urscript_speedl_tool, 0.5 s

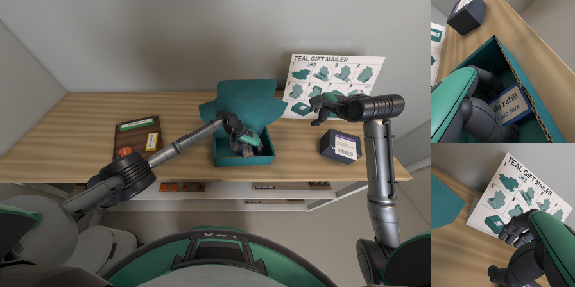R 358 362 392, 6 97 25, 25 -26 93, 45, tips 15 17 124, 21 77 126, 5 77 125, -13 77 121, -28 79 109. L 143 542 349, 1 100 -1, -100 1 -2, 51, tips 15 -14 125, 20 -79 126, 4 -80 125, -13 -79 122, -27 -76 109. Base. Head 2 50. Camera 560, 0 80 60, 100 0 0

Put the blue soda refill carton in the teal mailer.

speedl(in_tool([0.000, 0.000, 0.000, 0.00, 0.00, 0.00]), a=5) # right
rq_move(137) # right
set_thumb([0.000, 0.000, 0.000]) # right
set_index([0.000, 0.000, 0.000]) # right
set_middle([0.000, 0.000, 0.000]) # right
set_ring([0.000, 0.000, 0.000]) # right
set_little([0.000, 0.000, 0.000]) # right
speedl(in_tool([0.000, 0.000, -0.002, 0.00, 0.00, 0.00]), a=5) # left
rq_move(110) # left
set_thumb([0.000, 0.021, 0.001]) # left
set_index([0.000, -0.014, 0.000]) # left
set_middle([0.000, -0.007, 0.001]) # left
set_ring([-0.001, -0.009, 0.000]) # left
set_little([0.000, -0.005, 0.000]) # left
set_base([0.000, 0.000, 0.000])
set_head([0.00, 0.00])
